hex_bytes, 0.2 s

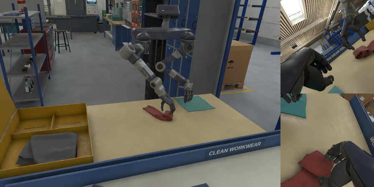R 231 747 1357, -7 100 2, 96 8 -28, 49, tips 15 15 124, 21 79 126, 4 79 126, -13 80 122, -28 82 109. L 400 737 1515, -15 67 -73, 14 74 65, 12, tips 15 -33 124, 21 -60 125, 4 -60 125, -13 -61 122, -28 -63 109. Base. Camera 809, 2 41 91, 100 -4 0

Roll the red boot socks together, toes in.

8098A982788B7FA8007BB800800800800800800800800800800800800800800800800800800800800800E09800800800800800800800800800800800800800800800800800800
